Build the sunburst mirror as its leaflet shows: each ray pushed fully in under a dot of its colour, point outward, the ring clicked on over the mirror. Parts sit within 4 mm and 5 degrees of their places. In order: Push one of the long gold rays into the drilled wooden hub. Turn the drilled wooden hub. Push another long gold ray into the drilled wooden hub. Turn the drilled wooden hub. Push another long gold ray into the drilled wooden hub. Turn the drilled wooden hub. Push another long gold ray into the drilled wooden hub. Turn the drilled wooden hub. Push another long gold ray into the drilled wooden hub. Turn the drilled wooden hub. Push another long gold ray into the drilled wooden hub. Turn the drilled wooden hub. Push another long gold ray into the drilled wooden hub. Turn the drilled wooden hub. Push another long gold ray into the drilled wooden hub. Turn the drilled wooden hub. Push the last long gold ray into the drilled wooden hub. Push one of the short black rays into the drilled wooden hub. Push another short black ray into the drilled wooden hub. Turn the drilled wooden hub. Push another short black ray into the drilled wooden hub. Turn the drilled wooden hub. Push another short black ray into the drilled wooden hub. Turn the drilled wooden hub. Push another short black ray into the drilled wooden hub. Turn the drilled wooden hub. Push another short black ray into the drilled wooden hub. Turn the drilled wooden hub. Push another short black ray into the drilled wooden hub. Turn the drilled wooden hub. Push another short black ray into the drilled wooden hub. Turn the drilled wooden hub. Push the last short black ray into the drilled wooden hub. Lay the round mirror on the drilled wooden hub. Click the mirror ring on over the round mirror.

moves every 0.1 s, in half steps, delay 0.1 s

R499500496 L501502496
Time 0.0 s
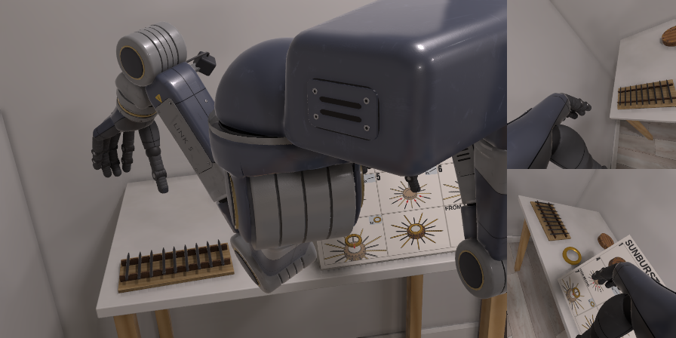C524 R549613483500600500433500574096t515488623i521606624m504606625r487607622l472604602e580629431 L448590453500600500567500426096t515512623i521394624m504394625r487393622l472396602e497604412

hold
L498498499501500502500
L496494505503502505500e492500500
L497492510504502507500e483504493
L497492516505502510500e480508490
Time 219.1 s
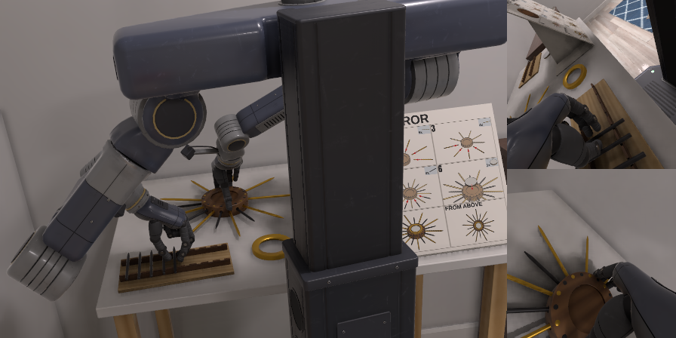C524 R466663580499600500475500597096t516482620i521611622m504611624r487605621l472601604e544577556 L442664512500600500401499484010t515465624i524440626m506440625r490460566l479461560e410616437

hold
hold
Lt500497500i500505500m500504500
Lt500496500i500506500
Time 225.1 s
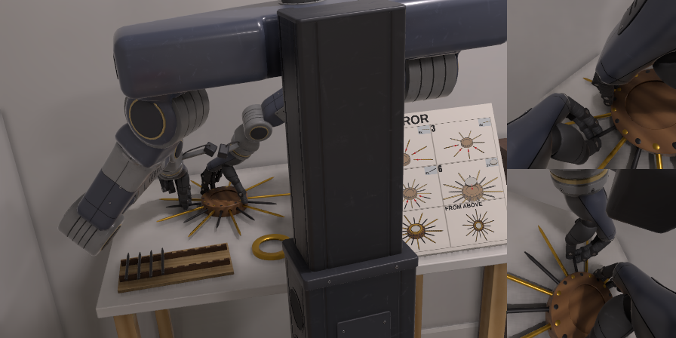C524 R466663581500600500418500557096t515483621i521612622m505611623r487605622l472601604e554571558 L441666578503600501514500401001t515462624i524446626m506445625r490458556l478458551e415622479

L512500500
L512498500
L512498500
L513500501
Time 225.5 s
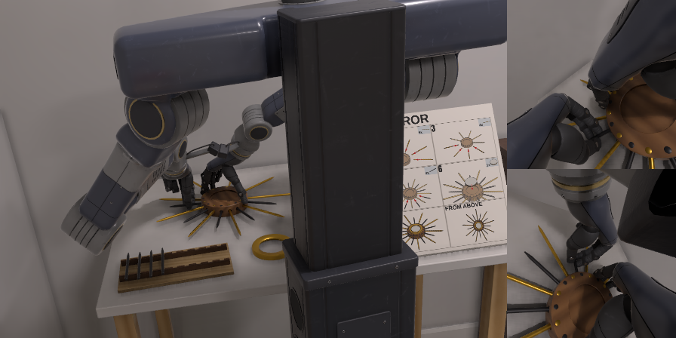C524 R466663581500600500418500557096t515483621i521612622m505611623r487605622l472601604e554571558 L444666579503600501514500401001t515462624i524446626m506445625r490458556l478458551e416623479

Rt498514503m500494501 L510500499
hold
hold
L503498499
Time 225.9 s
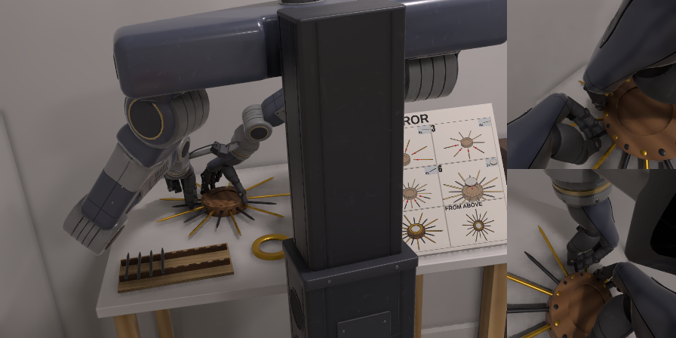C524 R466663581500600500418500557096t515483621i521612622m505611623r487605622l472601604e554571558 L444666579503600501514500401001t514462624i524446626m506445625r490458556l478458551e416623480

Lt503488496i498507497m500505498r500499500
Lt502492497i499505498m500503498
Lt500498500i500501500m500501500r499500500
Lt500501500i500499500m500499500r500501500
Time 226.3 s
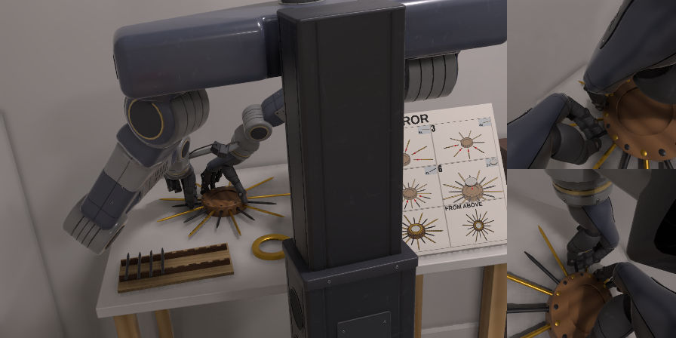C524 R466663581500600500418500557096t515483621i521611622m505611623r487605622l472601604e554571558 L444666579503600501514500401003t514463624i525446626m506444625r490457556l478458551e416623480

Lt500502500i500497500m500498500
Lt500503500i500496500m500496500
Li500497500
Lt500501500i500496500m500498500r500500501l500501501
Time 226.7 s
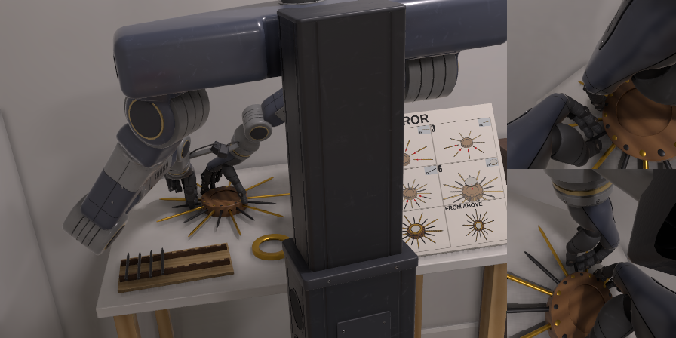C524 R466663581500600500418500557096t515483621i521612622m505611623r487605622l472601604e554571558 L445666579503600501514500401009t514466624i524442626m506441625r490458556l478458551e416623480

Lr500502503l501503503
L501496498t501500500r500501506l500501504
L501490498i499500500l501502504
L495480497500502500500r500500503l500501505
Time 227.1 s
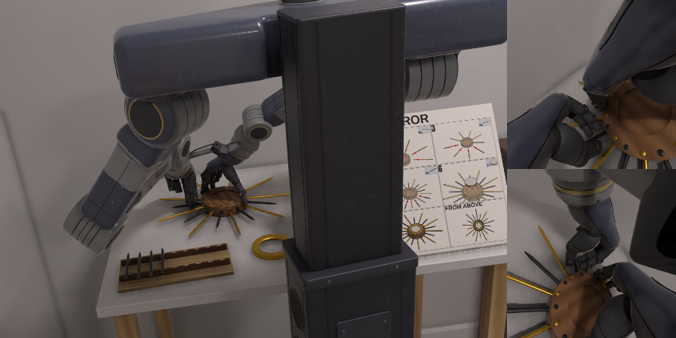C524 R466663581500600500418500557096t515483621i521612622m505611623r487605622l472601604e554571558 L445665579503600501514500401010t515466624i524440626m506441625r490459561l478460554e416623480

L480470491500508500500r500500502
L468466484500516500500r500500502l500500504
L466468474500526500500r500500502l501500502e464476475
Rt499509502i500493503m500496501r500497501 L474472465500532500500r500500502
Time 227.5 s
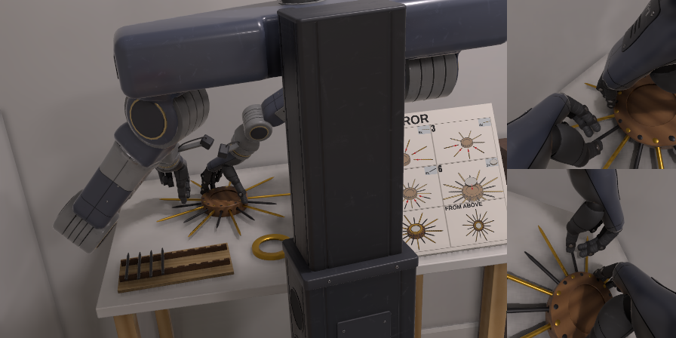C524 R466663581500600500418500557096t515483621i521612622m505611623r487605622l472601604e554571558 L439658575503600500502500400010t515466624i523440626m506441625r490459564l478461559e411619476

R504500497t500502500i500499500m500499500r500499500 L480478457500534500500r500500502
R504498497t500499499i500501499m500501499r500501500l500501499 L488484452500536500500
R504492497500506500500t500497498i500502498m500502498r500502499l500503498 L493490448499536502500
R502488497500516500500t500497498i500504498m500504498r500504498l500504497 L498494446499536502500
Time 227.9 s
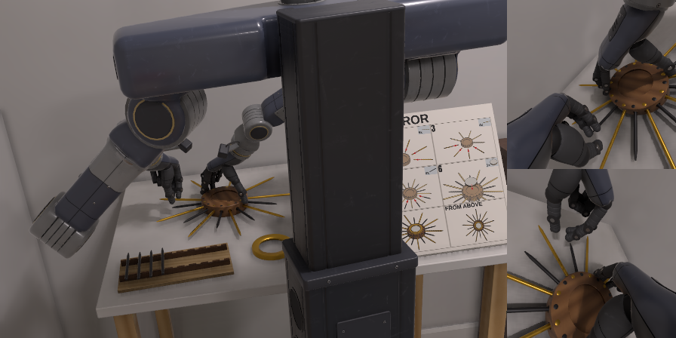C524 R466663581500600500419500558096t516481619i521612622m505612622r487606622l472602603e555570558 L435655565502600500476500403010t515466624i523440626m506441625r490460566l479461559e406616467

R504492497500532500500t499496498i500508495m500505497r500507496l500508495 L501494445500534500500
R502496497500544500500t502493496i500510493m500507495r501510494l500512491e481510496 L502496446500534500500e487486465
R501498498500548500500i500509493r501509494l500511492 L502498446499534502500
R500498500500548500500t500496497i500506495r500508495l500507494 L502500446499536502500
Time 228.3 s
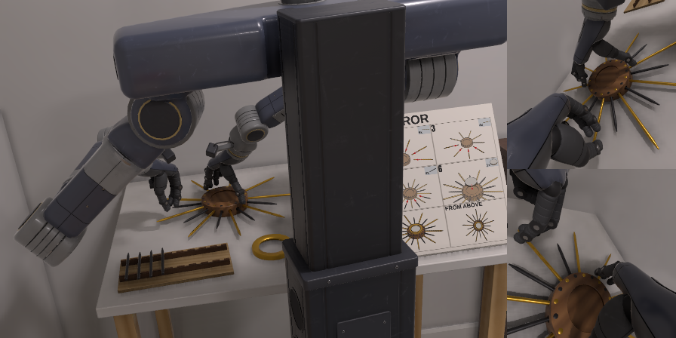C524 R466662580500600500439500579096t517474616i521619618m505619617r488616616l472614595e552572558 L435654554501600500452500412010t515466624i523440626m506441625r490460566l479461559e403614458

R503500499501550498500t498499499i500502497l500503497e465512492 L502500446500536500500
R503500499501546498500i500500499 L504498447500534500500
R501504498500534500500r500501499 L504498447499534502500
R503510499500522500500 L504498447499536502500
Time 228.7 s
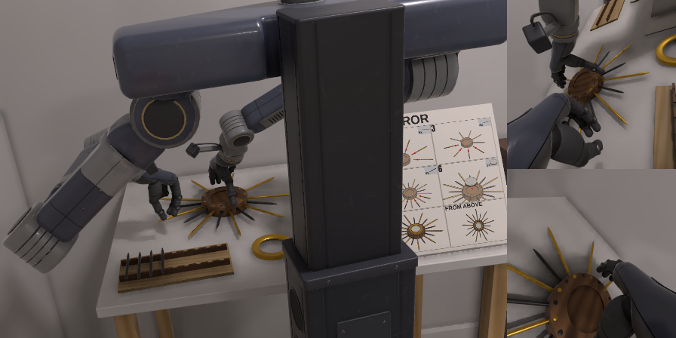C524 R466663580500600500470500595096t515473615i521620615m505620617r487621613l472614595e545575556 L435654541500600500428500431010t515466624i523440626m506441625r490460566l479461559e403613450

R504510497500512500500 L504498447500536500500
Rt500504502i500493504m499494504r500494504l500494504 L502498446500534500500
R501500498500502500500t500513507i500487508m499488508r500489508l500489508 L502498446500534500500e493484480
Rt500512507m500488508r500489507l500489508 L502498446500534500500
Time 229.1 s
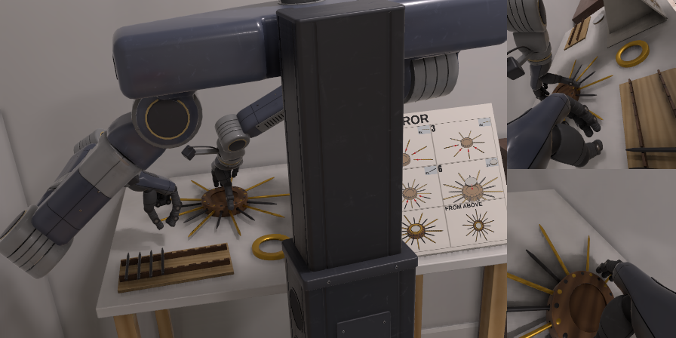C524 R466664580500600500474500597096t515480619i521613620m504613622r487614618l473605602e544577556 L436654529500600500412500452010t515466624i523440626m506441625r490460566l479461559e402610445

R501498498500502500500t500509505i500488506m500488505r500488505l499494504 L502500446499536502500
Rt500502501i500497501m500499500r500494502l499501500 L505500446499536502500
Rt501502499i500496501m500499499 L504500447500534500500
Rt501510502i500494502m500499499 L503502449498530499500
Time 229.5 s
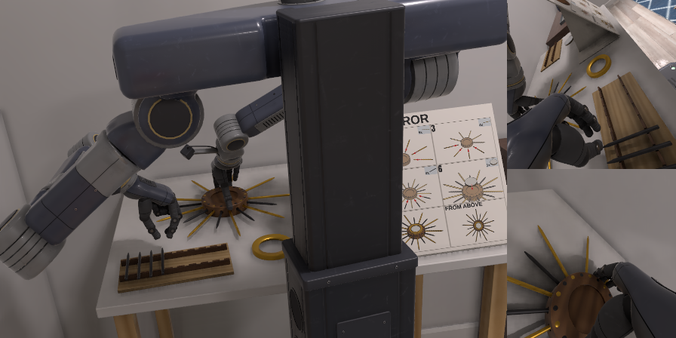C524 R466664580500600500475500597096t515480619i521611621m504611623r487606621l472602603e544577556 L436654518500600501403500477010t515466624i523440626m506441625r490460566l479461559e402608440

Rt501513503i500491503m500496500 L503508454498520499500
Rt500512503i500490504m500493502 L503508463500510500500
Rt499513503i500486505m500491503r500496501l500499501 L503504479
Rr500495501
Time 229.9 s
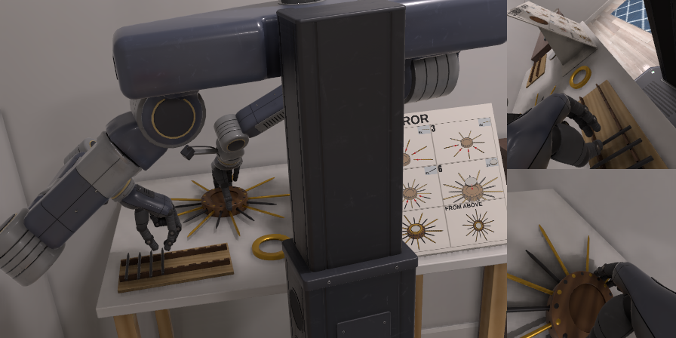C524 R466664580500600500475500597096t516484620i521612621m504612623r487606621l472602604e544577556 L436656511500600501401500484010t515466624i523440626m506441625r490460566l479461559e404607435

hold
L502500501
L502506501
R503502499 L499520502
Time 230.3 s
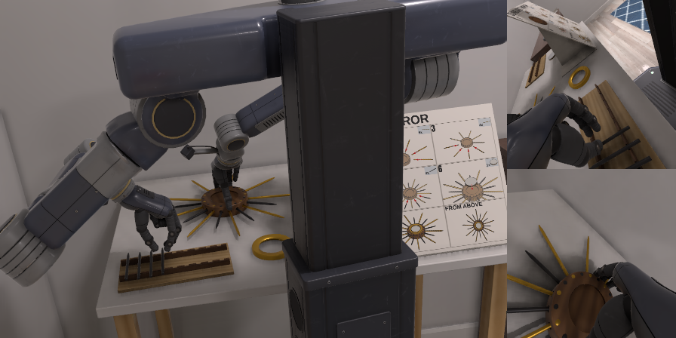C524 R466663580500600500475500597096t516483620i521611622m504611624r487605621l472601604e544577556 L436657512500600500401500484010t515466624i523440626m506441625r490460566l479461559e404608435

L498532503
L499532502e501504507
L501524498
Rt497513502r501496501 L503514499
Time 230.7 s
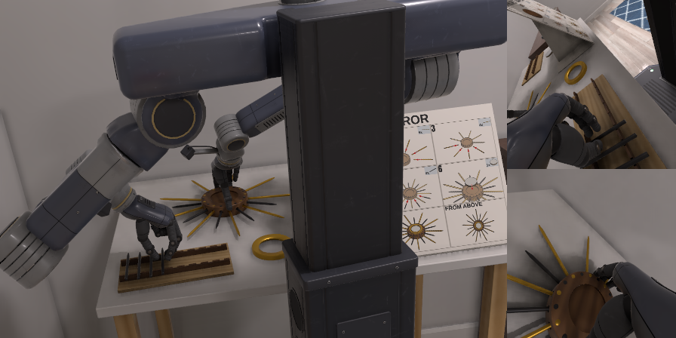C524 R466664580500600500475500597096t516483620i521611622m504611624r487605621l472601604e544577556 L436663512500600500401500484010t515466624i523440626m506441625r490460566l479461559e404609436

L503508499
L503504499
hold
hold
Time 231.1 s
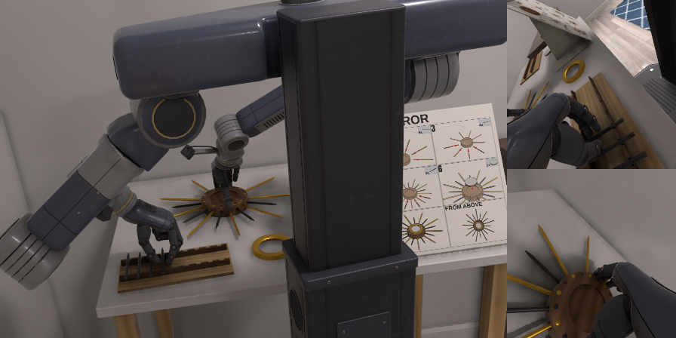C524 R466664580500600500475500597096t515483620i521612622m504611624r487605621l472601604e544577556 L436664512500600500401500484010t515466624i523441626m506441625r490460566l479461559e405609436

Lt500495500i500506500m500505500
hold
Lt500495500i500506500
Lt500499500m500501500
Lt501494498i499504499m500502499
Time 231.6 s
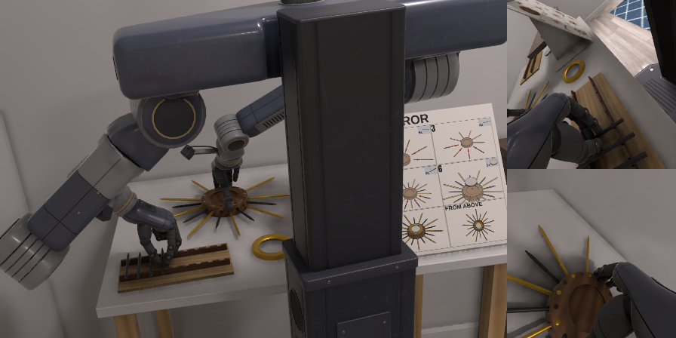C524 R466664580500600500475500597096t515483620i521612622m504611624r487605621l472601604e544577556 L436664512500600500401500484003t515463625i524445626m507444625r490460566l479461559e405609436

Lt501489496i499506498m499504498r500500497l500500498
Lt501485495i499507497m499506497
Lt501487495l501500497
Lt502486495i498507497m500507497r500500497l501499497
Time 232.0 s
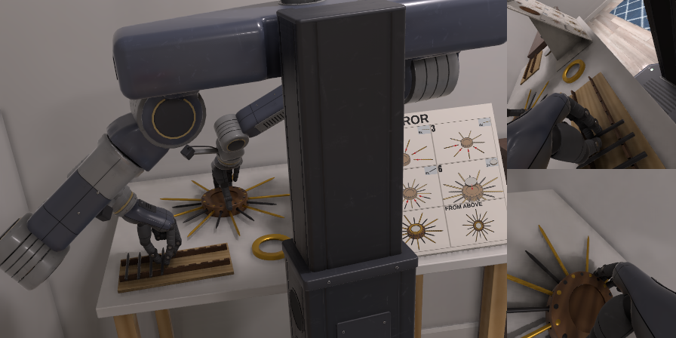C524 R466664580500600500475500597096t515483620i521612622m504611624r487605621l472601604e544577556 L436664512500600500401500484001t515462624i524446626m506445625r490460563l479461557e405609436

Rt496512502m501492501r501495501
Lr500500497l500500498
R503502499500498500500 L501496498r500500497l500500498
R503502499500494500500 L501490498
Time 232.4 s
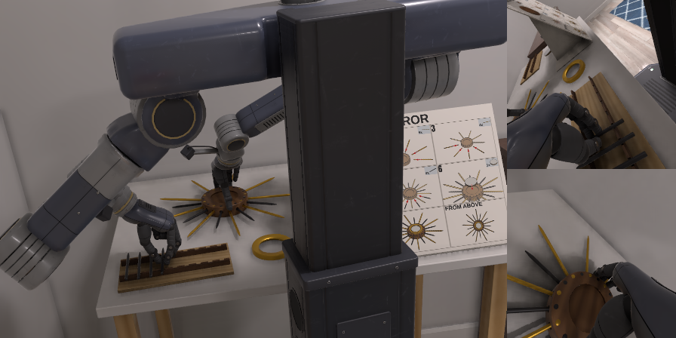C524 R466664580500600500474500597096t515483620i521612622m504611624r488605621l472601604e544577556 L436664512500600500401500484001t515462624i524446626m507445625r491460559l479461554e405609436

R503502499500488500500 L501480503r500499497l500499498
R503502499500480500500e511490504 L500464516499496502500
R503502499500476500500 L499456531498488503500
R503502499500474500500 L497466542500476504500r499499499l500499499
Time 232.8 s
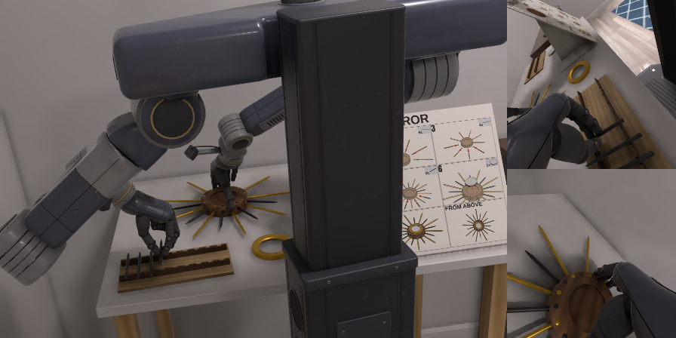C524 R466664581500600500463500593096t515483620i521612622m504611624r488605621l472601604e546575557 L435657516499600499402499480001t515462624i524446626m507445625r491459557l479460552e402608439

R504502497500472500500 L496480548500468504500
R504500497500468500500 L495490550499466506500
R504500497500468500500 L495496550498466508500r500499499l500499499
R503502499500468500500m500493501r501494502e514490503 L494500552499464506500
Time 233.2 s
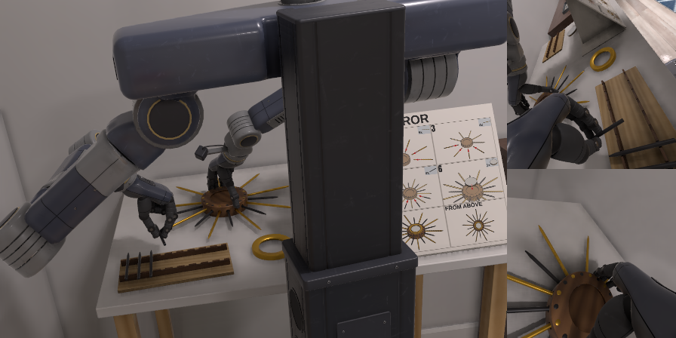C524 R466664580500600500441500581096t515483620i521612622m504611624r488605621l472601604e551574558 L433655528494600497412493453001t515462624i524446626m507445625r490458556l478458551e401609444

R503502499500468500500 L494500552497464505500
R503500499500470500500 L494500552497466505500e490498538
R503500499500472500500 L494502552497466505500e490496538
R503502499500476500500r502495501 L494500552497464505500
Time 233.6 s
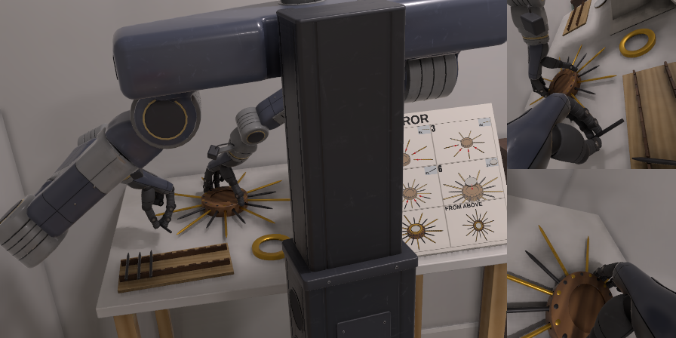C524 R466664581500600500425500566096t515483620i521612622m504611623r488605622l472601604e553572558 L431655540492599492428489432001t515462624i524446626m507445625r490457556l478458551e399608452

R503502499500478500500 L494500552497464505500
R504500497500482500500 L494500552497466505500
R504502497500488500500 L494502552495466504500
R504502497500494500500 L494502552495464504500
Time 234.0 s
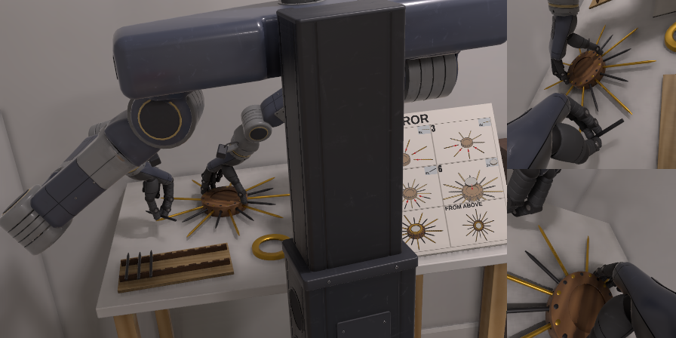C524 R466664581500600500418500557096t515483620i521612622m504611623r488605622l472601604e554571558 L430656551492599486449484416001t515462624i524446626m507445625r490457556l478458551e399608462

L494500552495464504500
L494500552495466504500
L495502550495466504500e501488556
Re496498500 L497502551495464504500
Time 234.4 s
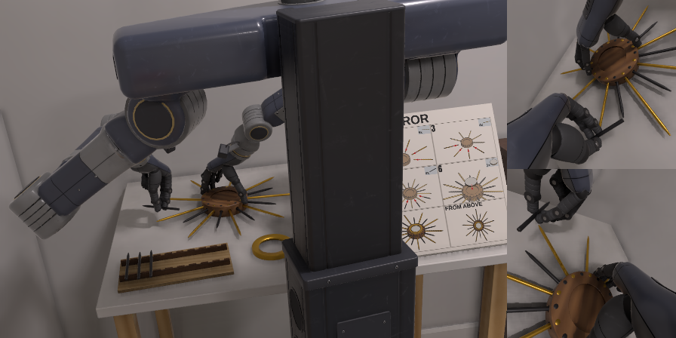C524 R466664581500600500418500557096t515483620i521612622m504611623r488605622l472601604e554571558 L428656561494598480470479407001t515462624i524446626m507445625r490457556l478458551e399607474

L499504552495464502500
L502508549495466502500
L508512548495466502500
L517518544495468502500
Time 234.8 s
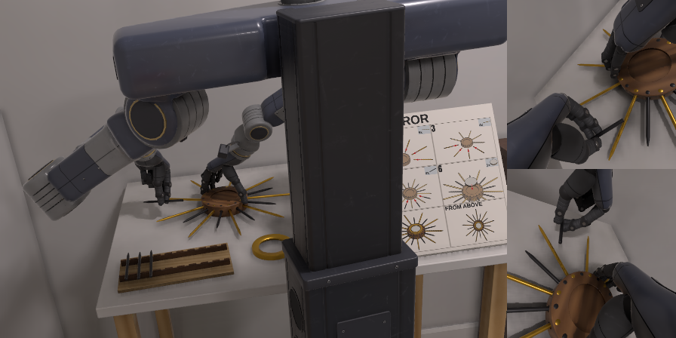C524 R466664581500600500418500557096t515483620i521612622m504611623r488605622l472601604e554570558 L429659574500596474499474404001t515462624i524446626m507445625r490457556l478458551e402605486

L524524534497472501500
L529524523499484502500
L526520510
L515510502500500500500
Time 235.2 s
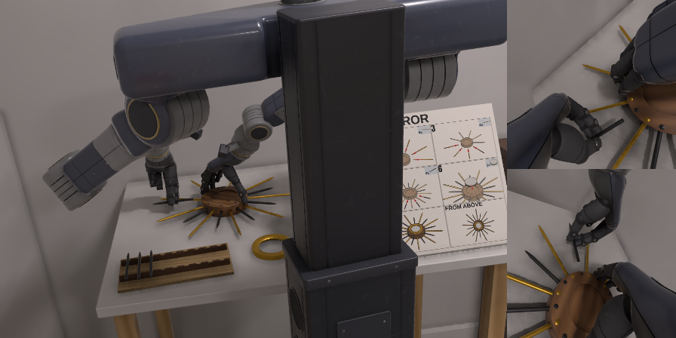C524 R466664581500600500418500557096t515483620i521612622m504611623r488606622l472601604e554570558 L434664578502596472509472404001t515462624i524446626m507445625r490457556l478458551e407607493

hold
hold
hold
hold
L504502497508500502500
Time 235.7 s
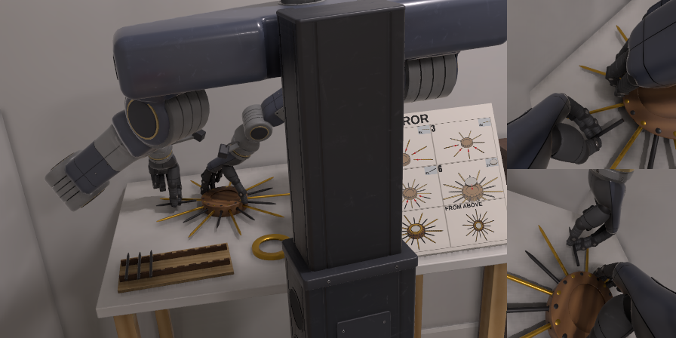C524 R466664581500600500418500557096t515483620i521612622m504611623r488606622l472601604e554570558 L434664578502596473509473404001t515462624i524446626m507445625r490457556l478458551e407607493

L505506496516498504500e497512477
Rt497512502i499487504r500494502 L506508494520498505500
L506506494525498505500
L507504495525498505500
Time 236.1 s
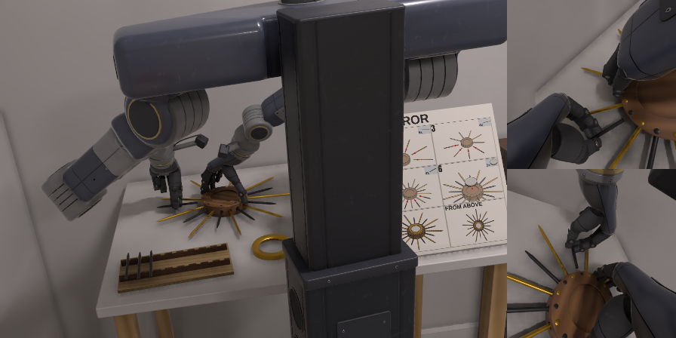C524 R466664581500600500418500557096t515483620i521612621m504611623r488605622l472601604e554570558 L435666578499599489511489401001t515462624i524446626m507445625r490457556l478458551e407611486

Rr501495501 L510502494523498504500
L512500495519498504500
L513498498
L514498499
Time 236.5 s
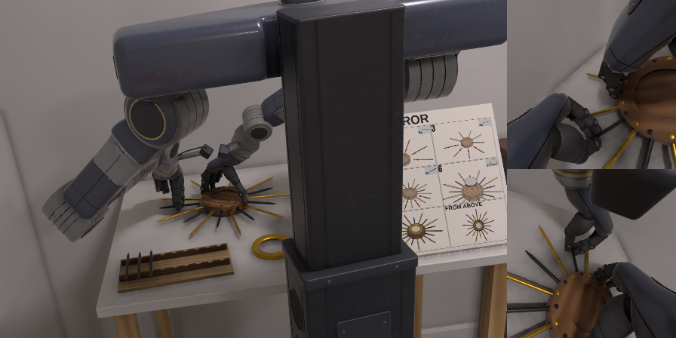C524 R466664581500600500418500557096t515483620i521612621m504611623r488606622l472601604e554570558 L437666578497600500512500401001t515462624i524446626m507445625r490457556l478458551e409616480

L513498501
L512500500
L512500500
L514498499
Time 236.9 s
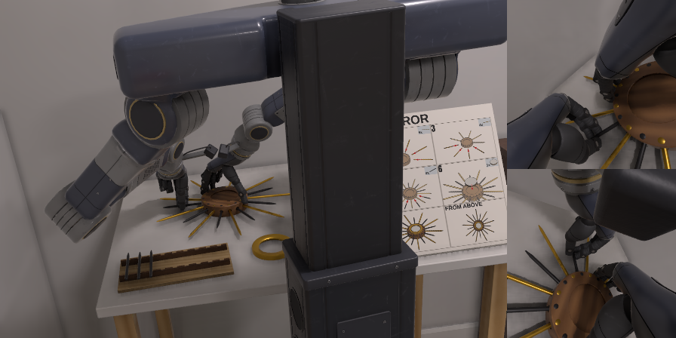C524 R466664581500600500418500557096t515483620i521612621m504611623r488605622l472601604e554570558 L439666578497600499512500401001t515462624i524446626m507445625r490457556l478458551e409617481

L514498499e500496509
L512500500
L512498500
L513498501
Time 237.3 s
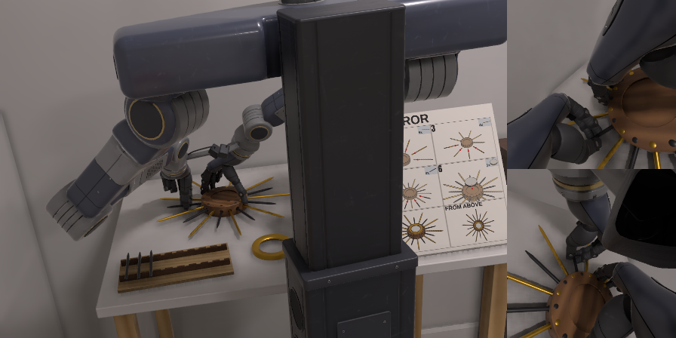C524 R466664581500600500418500557096t515483620i521612621m504611623r488605622l472601604e554570558 L442666578497600499512500401001t515462624i524446626m507445625r490457556l478458551e410616482

L513498501
L512500500
L512498500
hold
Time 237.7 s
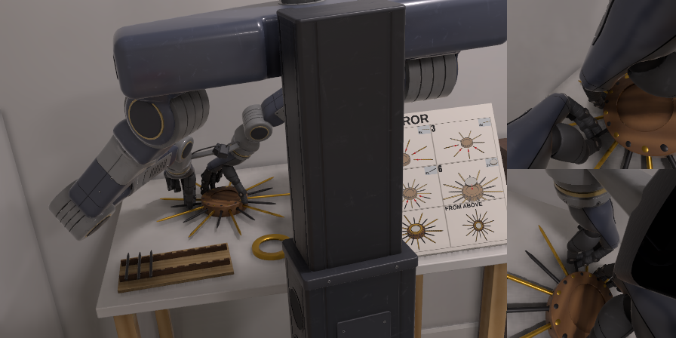C524 R466664581500600500418500557096t515483620i521612621m504611623r488605622l472601604e554570558 L444666579497600499512500401001t515462624i524446626m507445625r490457556l478458551e411617483

hold
Lt502488496
Lt501494498i499503499m499503498
Lt500501500i500499500m500499500
Lt500502500i500498500m500498500
Lt500502500i500497500m501497500
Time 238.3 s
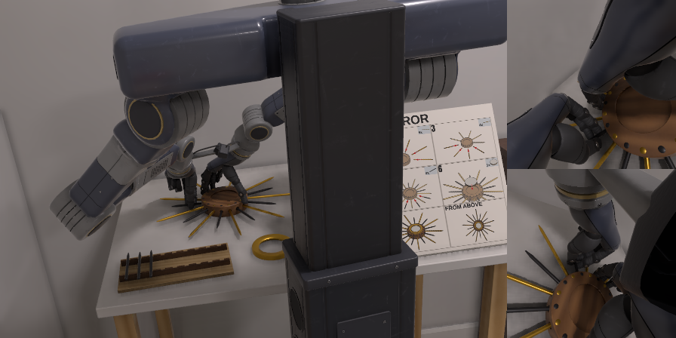C524 R466664581500600500418500557096t515483620i521612621m504611623r488605622l472601604e554570558 L444666579497600499512500401004t515464624i524445626m507444625r490457556l478458551e411617483

Lt500503500i500497500m500497500
hold
Lt500501500i500497500r500502503l500500502
Lm500499500r500502506l501502505
